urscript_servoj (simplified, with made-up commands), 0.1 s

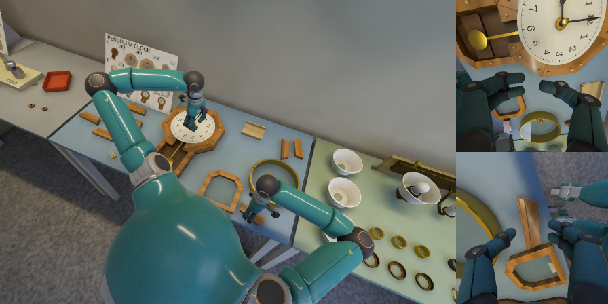R joints 98 42 -66 132 87 -98 -73, 311 -41 67, 0 -1 -100, -100 -7 0, 52, tips 0 -35 146, 12 34 147, -12 34 146. L joints 65 116 -31 124 -67 86 46, 367 383 183, 1 1 -100, 99 17 1, 20, tips 0 19 129, 12 -18 131, -12 -18 131. Torso joints 406. Base. Camera -12 -136 907, 43 37 -82, 72 -69 7
right: servoj([1.7159, 0.7375, -1.1464, 2.3109, 1.5156, -1.7044, -1.2805])
right: rq_move(150)
right: set_thumb([0.000, -0.035, 0.146])
right: set_index([0.012, 0.034, 0.147])
right: set_middle([-0.012, 0.034, 0.146])
left: servoj([1.1342, 2.0172, -0.5444, 2.1593, -1.1615, 1.5068, 0.8027])
left: rq_move(214)
left: set_thumb([0.000, 0.019, 0.129])
left: set_index([0.012, -0.018, 0.131])
left: set_middle([-0.012, -0.018, 0.131])
set_torso([0.406])
set_base([0.000, 0.000, 0.0000])

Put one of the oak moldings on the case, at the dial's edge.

right: servoj([1.7155, 0.7160, -1.1563, 2.2969, 1.5000, -1.6919, -1.3451])
right: set_thumb([0.000, -0.036, 0.146])
right: set_middle([-0.012, 0.034, 0.147])
left: servoj([1.1620, 2.0058, -0.4759, 2.2052, -1.1132, 1.5562, 1.0829])
left: set_thumb([0.000, 0.019, 0.130])
left: set_middle([-0.012, -0.019, 0.131])
set_base([0.000, 0.000, 0.0001])
